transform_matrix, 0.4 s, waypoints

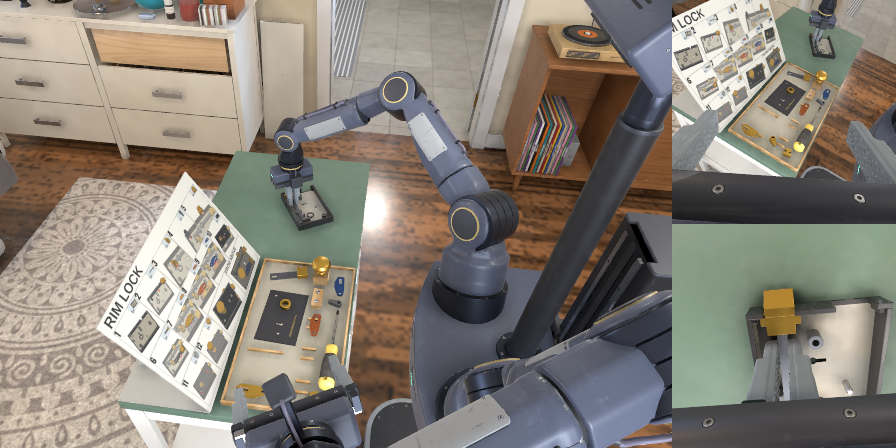R 521 -482 17, 0 0 -100, -86 -52 0, 7. L 369 276 391, 32 -80 -50, -89 -43 11, 110. Base. Camera 290 564 948, 7 -72 -69, -99 -12 3
right matrix: 0.516 -0.856 -0.002 0.521 -0.856 -0.516 -0.003 -0.482 0.002 0.004 -1.000 0.017; gripper: 0.007
left matrix: 0.308 -0.895 0.323 0.369 -0.413 -0.431 -0.802 0.276 0.857 0.113 -0.502 0.391; gripper: 0.110
base: 0.000 0.000 0.000

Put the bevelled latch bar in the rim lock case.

right matrix: 0.517 -0.856 -0.004 0.521 -0.856 -0.516 -0.003 -0.482 0.000 0.004 -1.000 0.017; gripper: 0.022
left matrix: 0.307 -0.895 0.323 0.369 -0.412 -0.431 -0.802 0.276 0.858 0.113 -0.501 0.391
